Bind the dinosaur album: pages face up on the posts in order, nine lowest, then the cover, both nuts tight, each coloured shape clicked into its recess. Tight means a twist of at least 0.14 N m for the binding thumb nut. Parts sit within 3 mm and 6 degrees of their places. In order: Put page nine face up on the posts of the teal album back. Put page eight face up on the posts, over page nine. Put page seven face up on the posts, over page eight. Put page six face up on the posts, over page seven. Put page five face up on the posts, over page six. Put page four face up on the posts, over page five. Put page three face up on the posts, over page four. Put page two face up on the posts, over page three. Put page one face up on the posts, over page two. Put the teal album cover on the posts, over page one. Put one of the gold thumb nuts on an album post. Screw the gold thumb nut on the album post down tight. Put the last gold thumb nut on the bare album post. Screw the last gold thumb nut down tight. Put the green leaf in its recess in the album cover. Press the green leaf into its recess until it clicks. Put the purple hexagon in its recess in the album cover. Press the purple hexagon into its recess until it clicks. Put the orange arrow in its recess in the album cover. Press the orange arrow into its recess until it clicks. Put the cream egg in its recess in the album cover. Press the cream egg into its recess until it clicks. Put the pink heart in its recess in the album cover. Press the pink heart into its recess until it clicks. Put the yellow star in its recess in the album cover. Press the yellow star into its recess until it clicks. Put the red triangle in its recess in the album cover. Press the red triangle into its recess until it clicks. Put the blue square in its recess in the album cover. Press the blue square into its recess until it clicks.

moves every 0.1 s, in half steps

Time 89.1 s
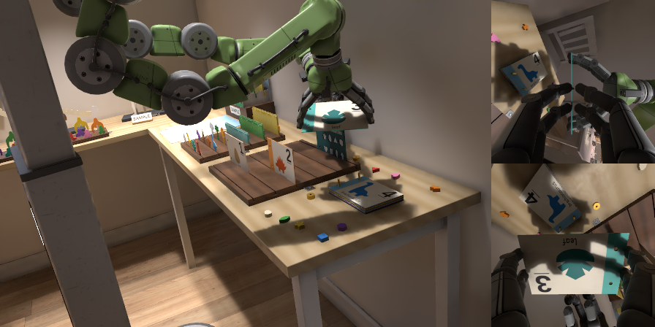C519 R542568501510592538404499527126t519421643i518581642m482581642r482420643e464535463 L544558521511539409488409460006t518512645i518489646m482490646r482511646e463516561

R504530479491524507500 L455496546525524477500i500492501m500491501
R509534483487534510500 L450508527532530472500
R514536486486538511500 L448520511538534470500r500502500
R516538488486540511500 L447522504539536469500t500501500e466528476
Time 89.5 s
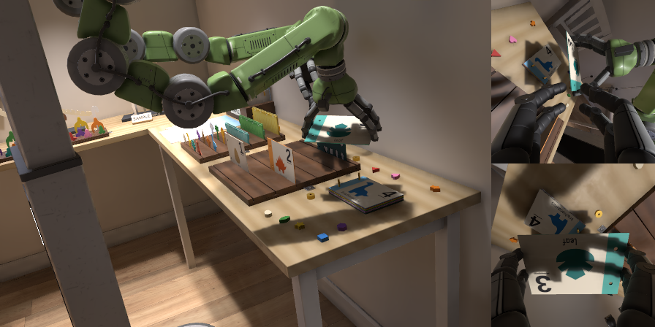C519 R544576496510595528412495548126t519421643i518581642m482581642r482420643e465537463 L534560528504557418463425446021t518518646i518482647m482480647r482518647e457518560

R517536489485540510500 L446522502538536467500e462534474
R515538490485540510500m500483506r500522507e523498510 L444522504538536467500e456534474
R517536492486540511500e527494512 L444520504539536469500e452532472
R517536492486540511500e518496506 L444522504539536469500e449536472
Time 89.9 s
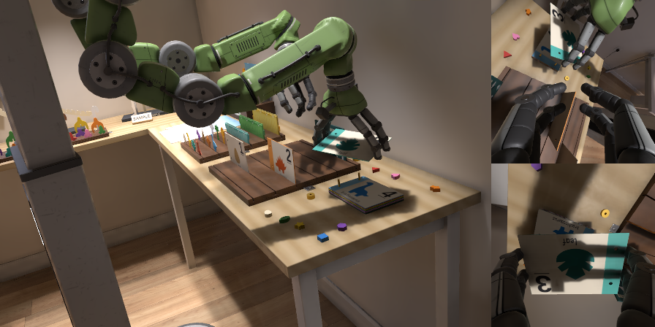C519 R548585494508599515431495572126t519421643i518581642m482581642r482420643e470538465 L523565530501578437433454442021t518519646i518482647m482481647r482519647e447526554

R517536492485540510500e534504514 L444524504538536470500e472520484
R517538492486540511500 L444524504538536467500
R514540492487534510500 L447534504535532470500
R508542494491522505500 L456550502530528476500
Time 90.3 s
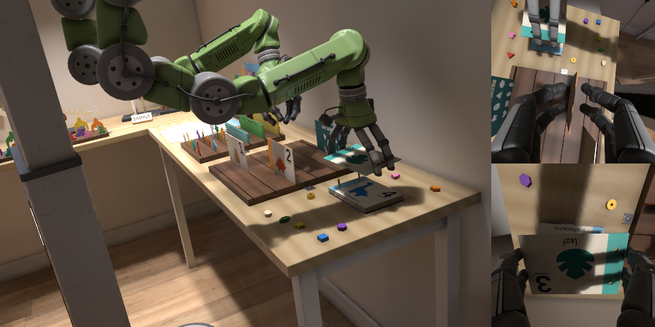C519 R552594492502600503454498589126t519421643i518581642m482581642r482420643e477538468 L512572531508591459413487453021t518519646i518482647m482481647r482519647e432534548

R505544496494514502500 L468562502520520484500
R502542499497508502500 L483566501511510491500
R502538499498504501500 L493562501
R500534500 L497554500
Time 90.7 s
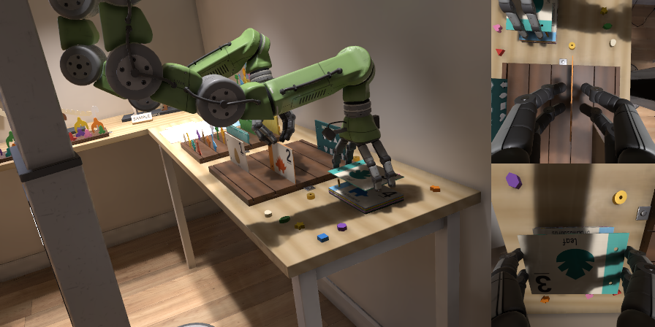C519 R553603491500600499461500592126t519421643i518581642m482581642r482420643e479541469 L508585532512594468408498460021t518519646i518482647m482481647r482519647e425542546

R498522501 L498538501
R497508500
Ri500483507m500484506r500523508 L497500500
hold
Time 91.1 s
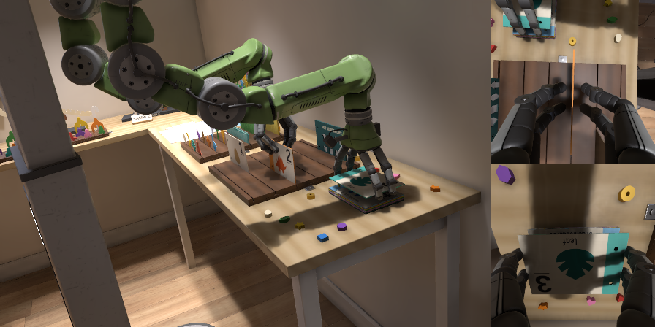C519 R553606491500600500461500592126t519421643i518581642m482581642r482421643e479542469 L508590532512594468408498460021t518519646i518482647m482481647r482519647e425544546

hold
hold
R498498501
R500498503 L500500500
hold
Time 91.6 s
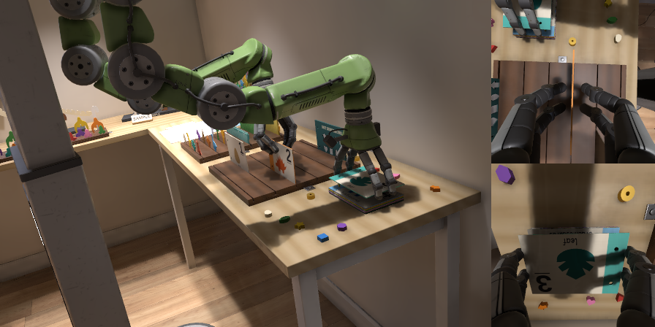C519 R553606491500600500461500592126t519421643i518581642m482581642r482421644e479542469 L508591532512594468408498460021t518519646i518482647m482481647r482519647e425544546

hold
hold
R493500498500502500500t500512505i500480507m500482507r500524507 L501498502498500501500t500496500i500505500m500506500r500495500
R490504497497502500500
R493504498 Lt500496500i500505500m500506500
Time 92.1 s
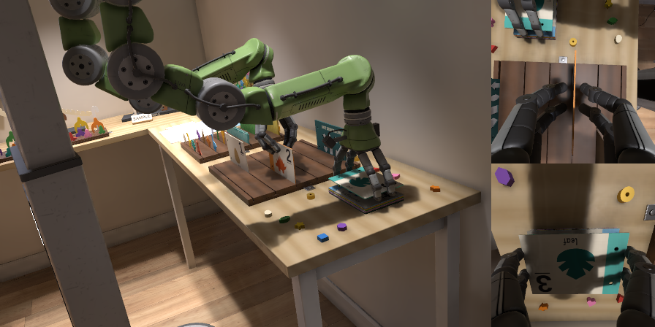C519 R552607491500600499462501593126t519422644i518582642m482582642r482421644e478542469 L509590532511594467408497460016t518516646i518484647m482484647r482516647e426544546

R497502500500500500500 Lt500496500i500505500m500506500r500495500e507512502
L497498500t500496500i500505500m500506500r500495500
R498500501 Lt500496500i500505500m500506500r500495500
R496500501 Lt500496500i500506500m500506499r500495500
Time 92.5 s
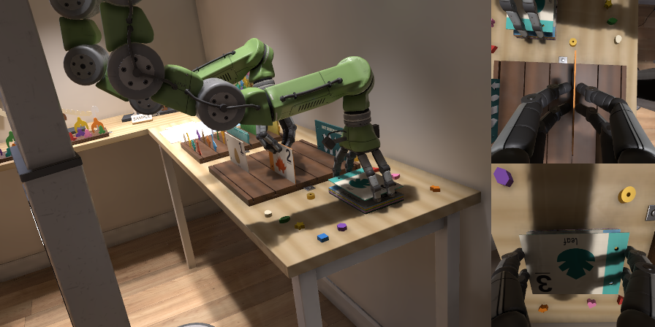C519 R552607491500600499462501593126t519422644i518582642m482582642r482421644e478542469 L509590532511594467408497460006t518512646i518490647m482491647r482511647e426544546

R494500499 Lt500496500i500506500m500505499r500495500
R496502498 Lt500496500r500495500
Li500501500m500501500r500500499
R499502498m500480507 Lt500496498i500508496m500508496r500492496
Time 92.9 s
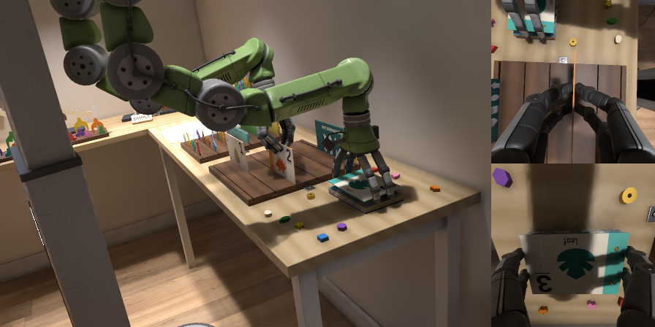C519 R552608490500600499462501593126t519422644i518582642m482582642r482421644e478542469 L509590532511594467408497460000t518508647i518493648m482493647r482508647e426544546

R498502501 Lt500491495i500516491m500516492r500485492
R498502501 Lt500488493i500521488m500521488r500479489
Li500520489m500519490r500480490
Li500519490
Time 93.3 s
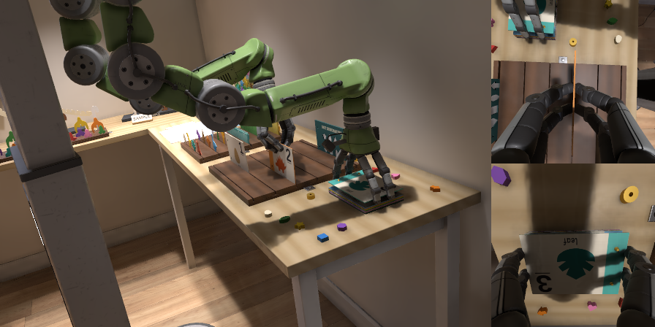C519 R552609491500600499462501593126t519422644i518582642m482582642r482421644e478542469 L509590532511594467408497460000t518507645i518495646m482495646r482507646e426544546

hold
L498494501
R498502501 L498476501
R498506501e503498500 L498452501e511492501
R498506501 L498426501
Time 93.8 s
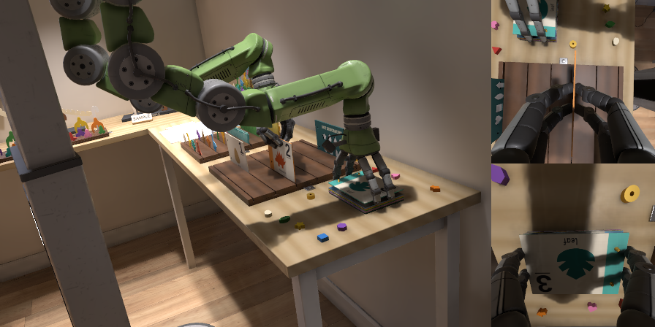C519 R552609491500600499462501593126t519422644i518582642m482582642r482421644e478542469 L509585532511594467408497460000t518507645i518495646m482495646r482507646e427543547

R496502501 L497408500
R496500498 L497418500
R498502497 L497440500
R499506498 L497468500
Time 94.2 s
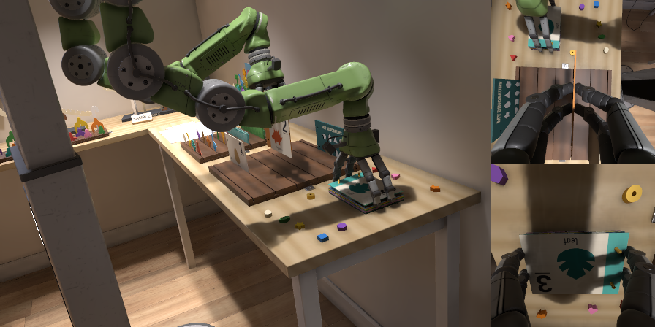C519 R552610490500600499462501593126t519422644i518582642m482582642r482421644e478543469 L509569532511594467408497460000t518507645i518495646m482495646r482507646e429537547

R498510501 L497488500
hold
hold
hold
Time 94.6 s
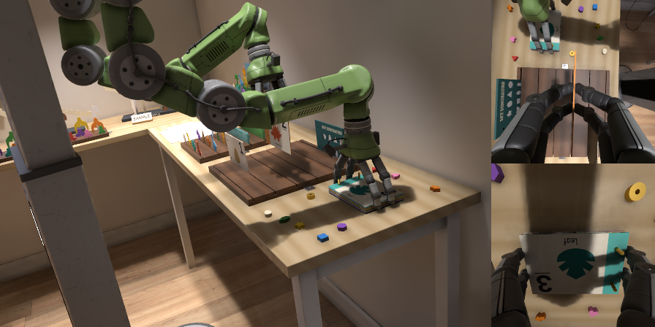C519 R552612491500600499462501593126t519422644i518581642m482582642r482421644e478543469 L509568532511594467408497460000t518507645i518495646m482495646r482507646e429536547

Rt500508503i500485506m500485506r500518506 L498490501498500501500
R498498501t500503501i500495502m500495502r500506502 L498482501497498502500
Rt500499500i500501500m500501500r500499500 L498478501495496504500
R498500501t500499499i500501499m500501499r500499499 L497480500495496504500
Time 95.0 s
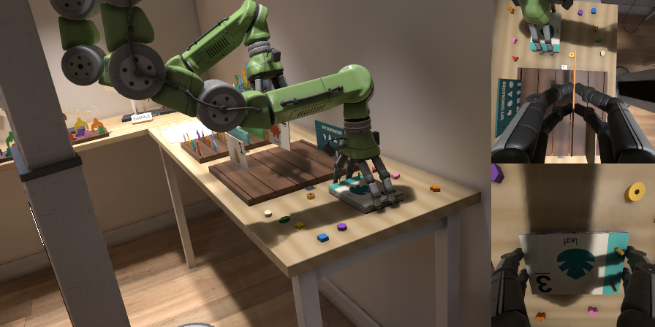C519 R552612491500600499462501593126t519421643i518583642m482583642r482420643e478543469 L509565532510593465409495459000t518507645i518495646m482495646r482507646e430534547

Rt500498499i500502499m500502499r500499499 L498478501497496502500
R497492500t500498498i500502498m500502498r500498498 L498480501495496504500
R497472500t500493496i500505496m500506496r500494496 L503484500492494506500
R499448498t500488491i500511492m500511492r500487491 L512486498489490509500
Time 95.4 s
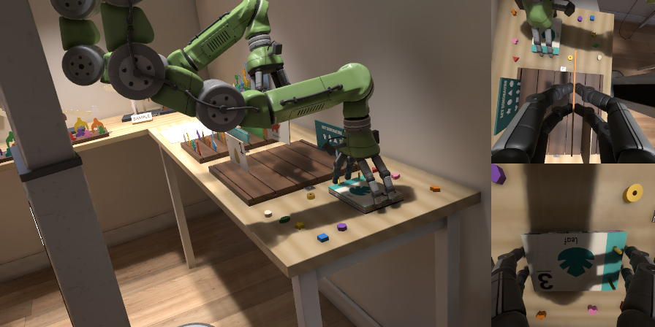C519 R552609491500600499462501593126t519417641i518585640m482585640r482418641e478542469 L509561532508592462411490456000t518507645i518495646m482495646r482507646e432530548

R500420497503492498500t500489492i500509494m500509494 L519482498483484514500
R505400496506480495500r500492495 L525482496477480519500
R511392494511466491500 L538494493472474525500e551476518
R514388492516454488500 L551510490465468530500e561488525
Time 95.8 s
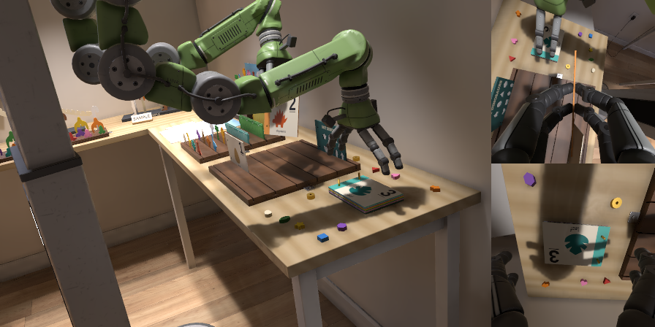C519 R554590490504600504449499586126t519406633i518594634m482594634r482406634e477537467 L515559531502586448421470447000t518507645i518495646m482495646r482507646e440524551

R515390490519448485500 L555516489464464532500
R515394490519446485500 L555518489462464533500
R500400500519446485500 L555516489461464531500
R481410515519446485500 L555518489462464530500
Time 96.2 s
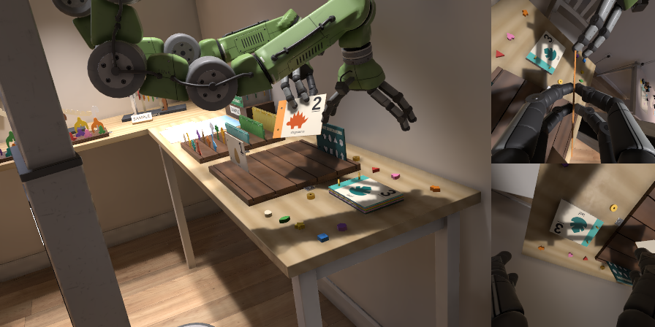C519 R557567489511597522420496560126t519406633i518594634m482594634r482406634e477530464 L528562527498567426447437443000t518507645i518495646m482495646r482507646e453520557

R452432536519450485500 L552518489462464530500
R430456553517454486500 L551516487462462530500
R435494560513464490500 L550504473467464529500
R452524556508476494500e481510502 L546490458472470525500e529496498
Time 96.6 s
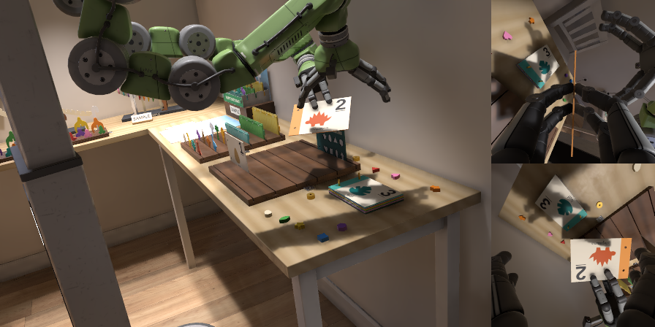C519 R547557498511593535405499532126t519406633i518594634m482594634r482406634e468530463 L538564524505548412475416453000t518507645i518495646m482495646r482507646e463516561

R476542540506488498500e487504503 L534480453480480516500e512512486
R493540523 L518478458489488509500
R499524511 L506482475
R498508504
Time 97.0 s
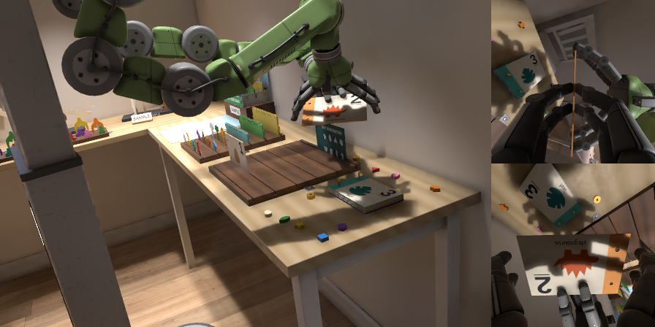C519 R543565505510591539403500525126t519406633i518594634m482594634r482406634e465531464 L545560515511537408491408462000t518507645i518495646m482495646r482507646e464518558

hold
hold
hold
hold
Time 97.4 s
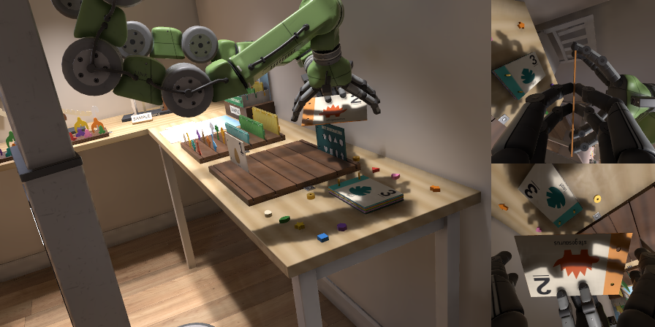C519 R543565505510591539403500525126t519406633i518594634m482594634r482406634e465532464 L545560515512537408490408462000t518507645i518495646m482495646r482507646e464518558

hold
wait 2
R494498499 L494498499
hold
hold
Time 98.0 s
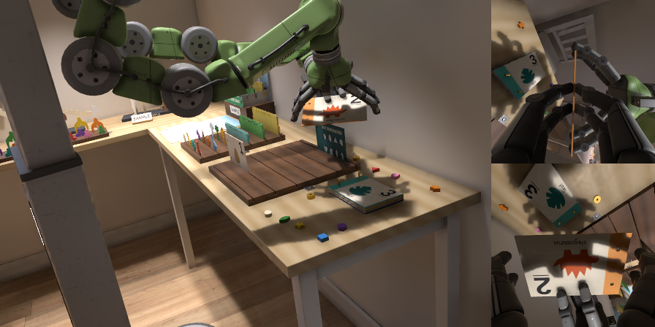C519 R543565505510591539403500525126t519406633i518594634m482594634r482406634e464532464 L545560515512537408490408462000t518507645i518495646m482495646r482507646e464518558

hold
R496498501499500498500t500503503i500498501m500498501r500502501
R494496499498500497500t500508506i500492505m500492505r500508505
Rt500512509i500489508m500488508r500512508
R494498499t500512508i500489507m500489507r500511507
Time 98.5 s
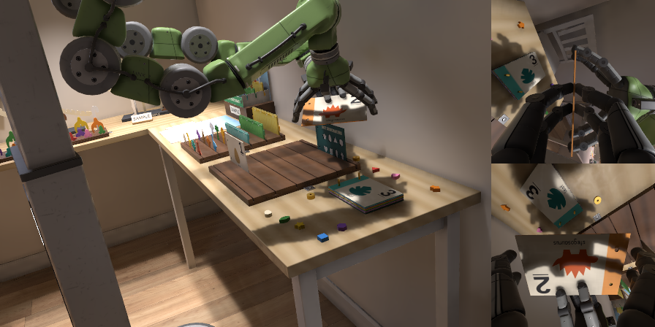C519 R542565505511592538403502525126t519413639i518588638m482588637r482412638e464532464 L545560515512537408490408462000t518507645i518495646m482495646r482507646e464518558

Rt500511507i500487508m500488508r500512508
Rt500510505i500487506m500489506r500511506
Rt500498498i500499500m500498501r500499500
Rt500502500i500493503m500494502r500506502
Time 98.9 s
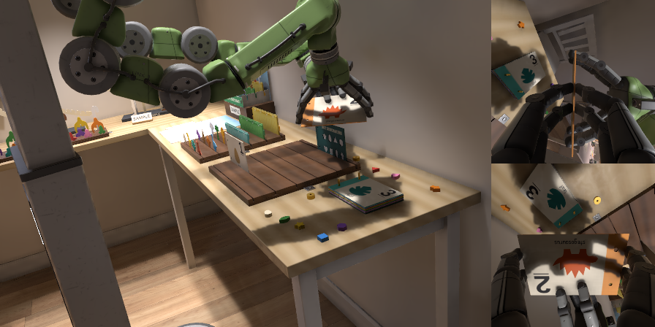C519 R542565505511592538403502525126t519419643i518582642m482582642r482418642e463532463 L545560515511537408490408461000t518507645i518495646m482494646r482507646e464518558

Rt500508503i500486506m500487505r500514505 Lt500491496i500514493m500515493r500486493
R498500501t500513505i500480507m500482506r500521507 Lt500497499i500505498m500505498r500495498
R498502501 L496500501t500501500i500499500m500499500r500501500
Lt500501500i500499500m500499500r500501500
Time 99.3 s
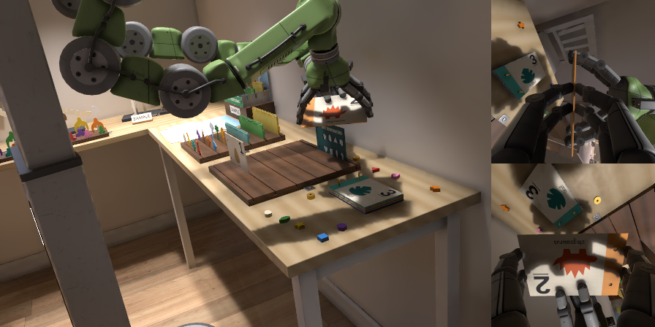C519 R542565505511592538403501525126t519420643i518580643m482580643r482419642e464532463 L545560515512537408490408461000t518508646i518494646m482493647r482508646e464518558

R496502498i500482506 L495500504t500502500i500498500m500499500r500502500
R493508485497502500500 L493490523t500502500i500498500m500498500r500502500
R492516471497504500500 L486482547502500499500t500506500i500493500m500493500r500506500
R495522468495512504500 L464482567510508490500t500509500i500489500m500488499r500509500
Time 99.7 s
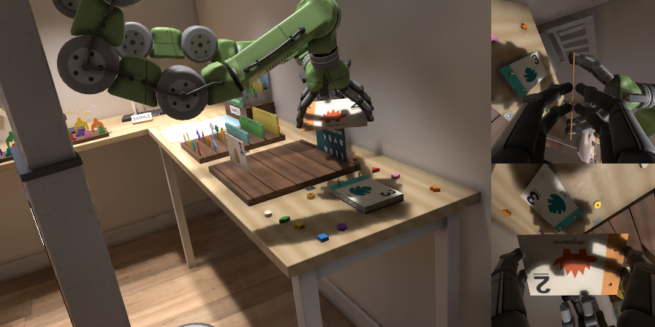C519 R542568502512592537403502526126t519420643i518580643m482580643r482419642e462533463 L544558520512538408490408461005t518511646i518491647m482490647r482510646e463518560

R500528474492520506500 L440490576519518482500t500507500
R508534481489530509500 L418504571530526473500m500494500r500506500e453524515
R513538484487536510500 L405516561536532468500e439534500
R516538488486538511500 L399522553541536468500e433534492
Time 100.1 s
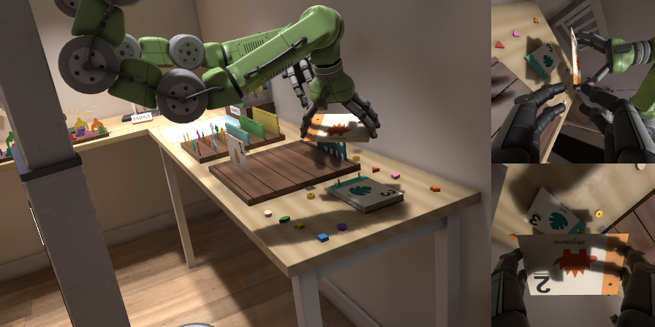C519 R543575497512595528411498545126t519420643i518580643m482580643r482419642e462534463 L529560535506554416467422447021t518518646i518481647m482480646r482518646e452523563

R517538489486540511500e529526510 L399522550541538468500e465512495
R517538489486540511500e519524508 L399524550541538468500e426528485
R518538491487540513500e531512513 L398524551539536466500e414528479
R517538492487540513500e534506514 L396522550539536466500e408518474
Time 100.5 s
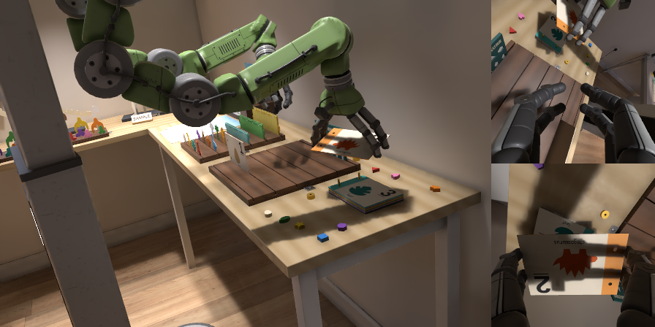C519 R548584494509598515428496570126t519420643i518580643m482580643r482419642e468537465 L507565546503576435436451440021t518518646i518481647m482481646r482519646e434529559

R517538492486538511500 L396522550541536468500e405512471
R517540489486538511500 L398526551541536468500e399516466
R517540489487536510500t500512504e522500508 L399528550539536469500e399522463
R512544493491528507500 L411540543534532473500
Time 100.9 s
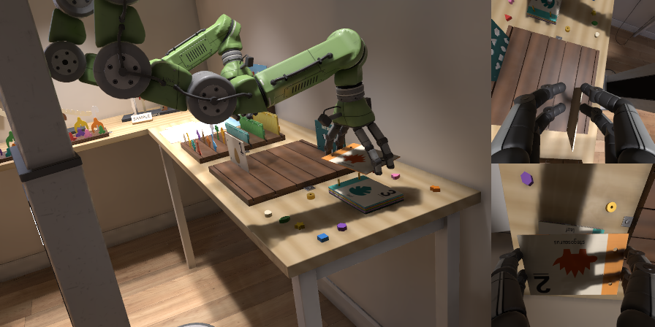C519 R551592492504600505448498586126t519420643i518580643m482580643r482419642e476538468 L489570556510589455416483448021t518518646i518481647m482481646r482519646e412534552

R507544497494518505500 L429554533528526478500
R504542499495510504500 L458566521517516489500
R502540499498506501500 L482568509507506497500
R502536499 L494560502
